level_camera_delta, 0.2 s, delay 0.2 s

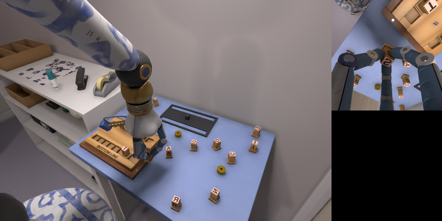R -74 406 357, 0 100 -1, 35 1 94, 16, tips 0 -14 146, 15 8 146, -15 8 146. Base. Camera 510, -3 60 80, 100 6 0

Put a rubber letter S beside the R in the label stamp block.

R463506525501403500485t500502499i494498498m507499497 B500500500
